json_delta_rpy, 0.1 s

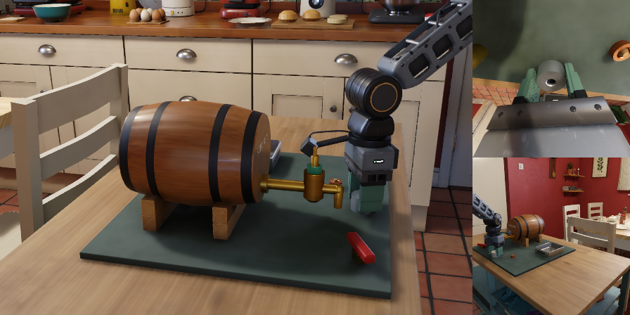R 460 181 33, 0 0 -100, 28 -96 0, 45. Camera 531 1060 438, 16 -92 -36, -99 -17 -1

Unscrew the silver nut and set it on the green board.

{"arm": {"grip": 0.64}}
